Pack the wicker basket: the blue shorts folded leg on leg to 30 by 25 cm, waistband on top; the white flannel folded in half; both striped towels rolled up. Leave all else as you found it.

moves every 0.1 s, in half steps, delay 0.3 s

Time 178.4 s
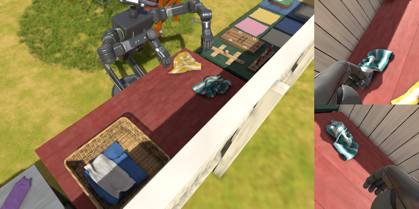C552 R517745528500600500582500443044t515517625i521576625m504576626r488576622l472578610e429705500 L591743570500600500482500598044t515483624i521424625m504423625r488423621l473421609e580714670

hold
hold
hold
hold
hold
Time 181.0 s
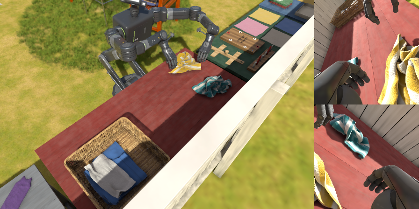C552 R531767548500600500567500426054t515512625i521581625m504581626r488582622l472584610e460709509 L591769569500600500551500586052t515487624i521420625m504419625r487420621l473417609e583728662

R504572512 L494562499500514498500
R501558504500504500500e517532507 L496554499500508500500e498520488
R498540502 L498538498
R498520500 L498520500
hold
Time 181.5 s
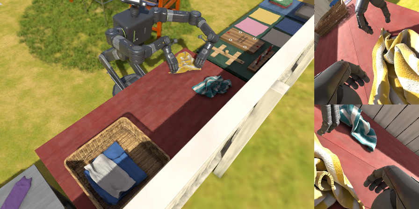C552 R536786554500600500559500419054t515512625i521581625m504581626r488582622l472584610e472720514 L590786569500600500567500575052t515487624i521420625m504419625r487420621l473417609e583737657

hold
hold
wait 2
R496498499
hold
hold
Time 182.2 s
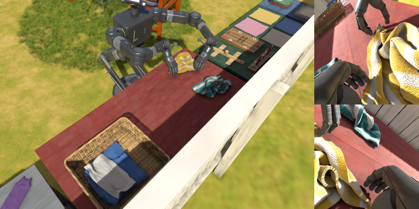C552 R536790554500600500559500419054t515512625i521581625m504581626r488582622l472584610e473722514 L590790568499600500567501574052t515487624i521420625m504419625r487420621l473417609e582737656

R498496498
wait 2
R498504500 L498502500
R498508500 L498508500
R498512500 L498512500
R498510500 L498510500
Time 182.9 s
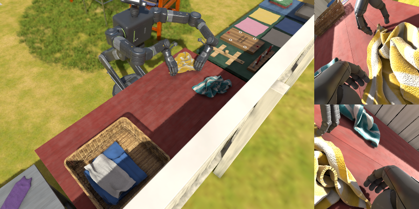C552 R536790554500600500559500419054t515512625i521581625m504581626r488582622l472584610e472721514 L590790568499600500567501574052t515487624i521420625m504419625r487420621l473417609e582737656

hold
hold
hold
Rt500505500i500495500m500494500r500495500l500496500 Lt500494500i500505500m500505500r500505500l500505500
hold
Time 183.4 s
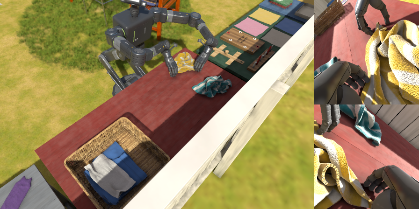C552 R536792554500600500559500419054t515512625i521581625m504581626r488582622l472584610e473723514 L590792569499600500567501574052t515487624i521420625m504419625r487420621l473417609e582738656

Rt500505500i500495500m500494500r500495500l500496500 Lm500505500r500505500l500505500
Rt500504500i500495500m500494500r500495500l500496500 Lt500496500i500505500m500505500r500505500l500505500
Rt500504500i500495500m500494500r500495500 Lt500496500i500505500m500505500r500505500l500505500
Rt500504500i500495500m500494500r500495500l500496500 Lt500496500i500505500m500505500r500505500l500505500
Rt500505500i500495500m500494500r500495500l500496500 Lt500496500i500505500m500505500r500505500l500505500
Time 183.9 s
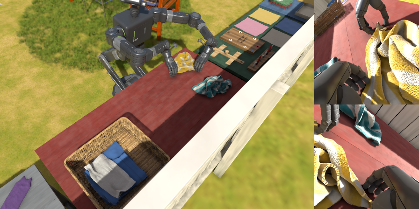C552 R536792554500600500559500419043t515517625i521576625m504575626r488577622l472579610e473723514 L590792568499600499567501574043t515482624i521423625m504425625r488425621l472423609e582738656

Rt500505500i500495500m500494500r500495500l500496500 Lt500496500i500505500m500505500r500505500l500505500
Rt500505500i500495500m500494500r500494500l501496500 Lt500495500i500505500m500505500r500505500l500505500
Rt500506500i500495500m500494500r500494500l501495500 Lt500495500i500505500m500505500r500505500l500505500
Rt500506500i500494500m500494500r500494500l500495500 Lt500495500i500505500m500505500r500505500l500505500
Rt500506500i500494500m500494500r500494500l500495500 Lt500495500i500506500m500505500r500505500l500505500
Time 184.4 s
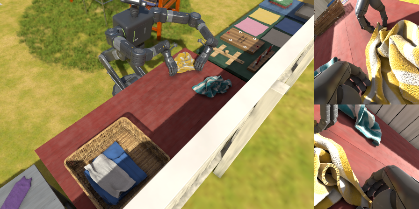C552 R536792554500600500559500419028t515524625i521567626m504565626r488568622l472573610e473723514 L590791568499600499567501574031t515477625i521429625m504433625r488433621l472431609e582738656

Rt500506500i500494500m500494500r500494500l500495500 Lt500495500i500506500m500505500r500505500l500505500
Rt500507500i500494500m500494500r500494500l500494500 Lt500495500i500506500m500506500r500505500l500505500
Rt500507499i500493499m500494499r500494500l500494500 Lt499494500i500506500m500506500r500505500l500505500
Rt500508499i500493499m500494499r500494500l500494500 L498504502t499494500i500507500m500506500r500505500l500505500
Rt500507499i500493499m500494499r500494500l500494500 Lt500494499i500507499m500506499r500505500l500505500
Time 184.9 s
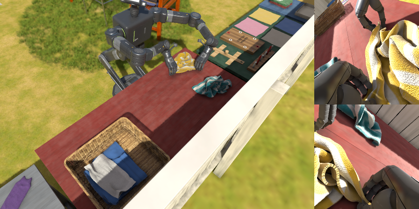C552 R536792554500600500559500419012t515531625i521560626m504556626r488559622l472565610e473723514 L590791568499600499567501574016t516470625i521436626m504440626r488441622l472439609e582738656

Rm500495500r500494499l500494500 Lt500494499i500508499m500506499r500505500l501505500
Rt500502499i500493499r500495499l500494500 Lt500494499i500507499m500506499r500505500l501505500
Rl500494499 Lt500495500i500506500m500506500r500505500l500505500
Rt501511497m501496498l501494499 Lt500498499i500502499m500502499l500503500
Rt503526491i498490495m501493496 Lt502483494i499510496m501506497
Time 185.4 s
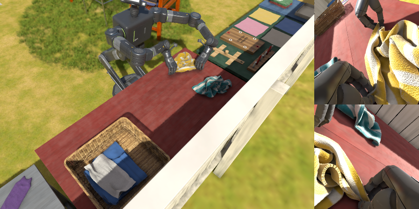C552 R536792554500600500559500419002t514535625i521554626m503550626r488549622l472555610e473723514 L590791568499600499567501574002t515463625i521445626m504448626r487449622l472447609e582738656

Rt505538483i498483491m501490494 Lt503468486i498517492m501510494
Rt506541480i498480490m501488493 Lt505459480i498521490m501513494
Rt506540480
Lm501512494
L496504501t504461479
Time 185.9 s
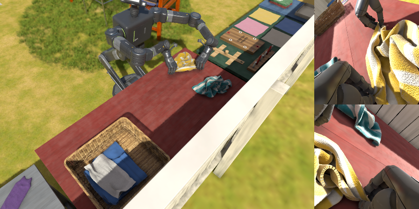C552 R536792554500600500559500419000t514536625i520551625m503549626r488547621l473549609e473723514 L590792568499600499567501574000t515463625i522449626m504451626r487453622l472451609e582738656

Lm499513493
Li498523489
hold
hold
hold
hold
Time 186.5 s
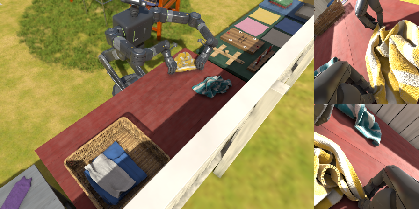C552 R536792554500600500559500419000t516537625i521552626m506551627r488547621l473549609e473723514 L590791568499600499567501574000t515461625i521447626m504451626r487453622l472451609e582738656

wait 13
R498492498 L496496501
R498480498 L496484501
R498464500 L496466501
R498450500 L498450500
R496442501500496498500e490464500 L496440501500496498500
R495442495500492500500 L496440501500492498500
R496444488500486500500 L493442497500488500500
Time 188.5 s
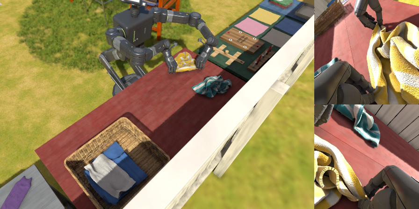C552 R536788554500600500559500419000t516537625i521552626m506551627r488547621l473549609e472720514 L590788568499600500567501574000t516461625i522447626m504452626r487453622l472451609e583737656

R495444481500484500500 L491444493500486500500
R493446473500482500500 L487446492502484500500e501472504
R490448467500484500500 L482446491500484500500e501470504
R491448461500484500500 L480448489500484500500
R491448459500484500500 L478448490500484500500
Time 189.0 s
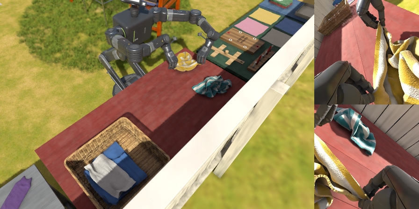C552 R535776552500600500565500424000t516537625i521552626m506551627r488547621l473549609e467714512 L589776568500600500562501579000t516461625i522447626m504452626r487453622l472451609e583732658

R491448457500482500500 L478448490500484500500
R489448457500482500500e444482481 L478448488500486500500
R489448457500482500500e447482485 L478448488500486500500
R489446461500482498500e454484490 L478446490500486500500
R490446465500484498500 L480446491498484500500
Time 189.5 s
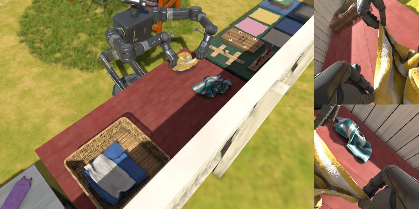C552 R534763542500600500576500435000t516537625i521552626m506551627r488547621l473548609e453708506 L584763565500600500550500587000t515461625i522447626m504452626r487453622l472451609e583725659

R491446469499486496500 L482446491498486500500
R491444471499486496500 L483444493496486501500
R491444473497486494500 L481444493494488501500e496474503
R492444475497486494500 L481442495492488501500e496474503
R492442475497486492500 L483442495492488501500e496474501
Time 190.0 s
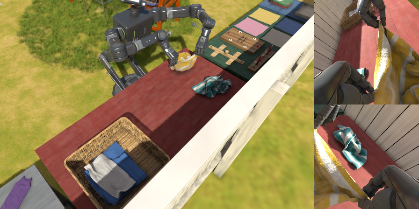C552 R532751534501600500583499445000t516537625i521552626m506551627r488547621l473548609e444705504 L581751563500600499540501592000t515461625i522447626m504452626r487453622l472451609e582720659

R492444475497488492500 L483444495494488501500e496480501
R492444475497488494500 L483444493494488503500e495476497
R492444475497488494500 L481442493494488503500
R492442477497486494500 L483442495494488501500
R490440477497486492500 L481440495492488501500
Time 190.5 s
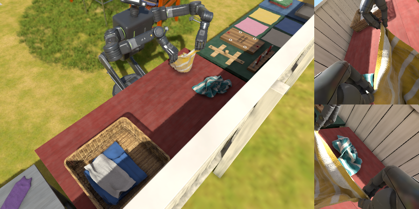C552 R531737526507600498589493455000t517537625i521552626m507551627r488547621l473549609e435703503 L576737561499600493529507595000t515461625i522447626m504452626r487453622l472451609e581713660

R490440479499486494500e482492501 L481440495492488501500t505462480
R490442479499486494500e482488503 L481442495494488501500
R492440479497488494500 L481440495494488501500
R493444481497488492500 L483444497494490501500
R493446483497488494500 L483446497494490501500
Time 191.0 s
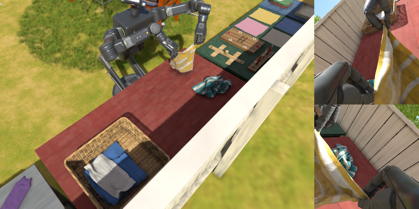C552 R529725521511599497593488465000t517537625i521552626m507551627r488547621l473548609e431702502 L573725559498599488521512597000t515460625i522447626m504452626r487453622l472451609e580709660

R496456487497490494500 L488456498494492501500
R496468490497494496500 L490468500496494501500
R497482496 L494482501
hold
hold
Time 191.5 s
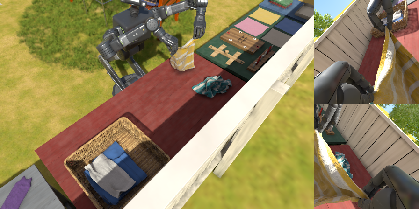C552 R528712517516599496595483475000t517537625i521552626m507551627r488547621l473549609e428700503 L569712558498599483512517598000t515460625i522447627m504452626r487453622l472451609e578703659

hold
hold
hold
R498498502
hold
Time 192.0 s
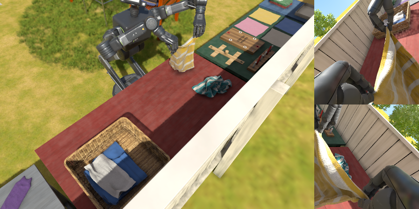C552 R528710516517598496595482476000t517537625i521552626m507551627r488547621l473549609e428700503 L568710557498598483511518598000t515460625i522447627m504452626r487453622l472451609e578702658

hold
R498498502 L500498502
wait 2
R498498502
R498496502
R500486500500498498500 L500488500498498500500
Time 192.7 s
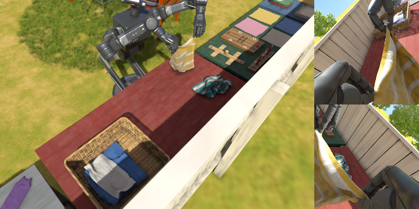C552 R528710516517598496595482476000t517537625i521552626m507551627r488547621l473548609e428700503 L569710558498598483511518598000t515460625i522447627m504452626r487453622l472451609e578702658

R501474496499498496500 L504474497496496501500e496488499
R504454489499498492500 L507454493492494501500e493482495
R506440487498498488500 L508438488488494500500e490476491
R508430485498496486500 L512430488486494500500
R509426482496496487500 L514424486486492498500
R511422480496498487500 L516424487486492500500
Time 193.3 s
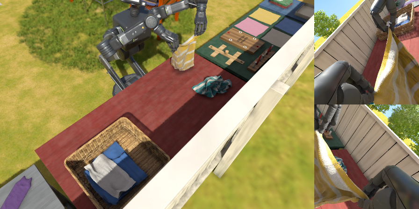C552 R530703514521598495595478477000t517538625i521553626m507551627r488547621l473549609e429698504 L570703556498598478507522597000t515460625i522447627m504452626r487453622l472451609e577699658

R511422482495498485500 L514422486486492500500
R509422482497498484500e512478512 L514424487486492500500
R509422482497496484500e513476514 L512422486484492499500
R507422483496496487500 L512424488484492499500e483470483
R509426482496496487500 L514424487486492500500e480470479
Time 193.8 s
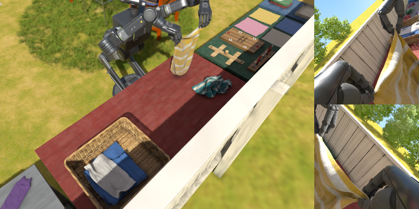C552 R533686510533594493592467480000t517538625i521553626m507551627r488547621l473549609e432694506 L574686552500594467502533594000t515460625i522447627m504452626r487453622l472451609e574694653

R509426482498498486500 L514426487486492500500e480468477
R510432484498498486500 L512432488486492500500
R506444487498498488500 L509446490490494500500
R503460491497498492500 L507458495492496499500
R501478496 L502476498
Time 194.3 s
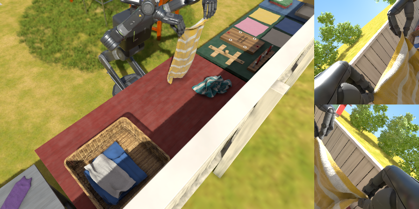C552 R536670505542590493589457483000t517538625i521553626m507551627r488547621l473549609e435689509 L578670549502590457496543590000t515459625i522447627m504452626r487453622l472451609e571688650

L500490500
hold
hold
hold
hold
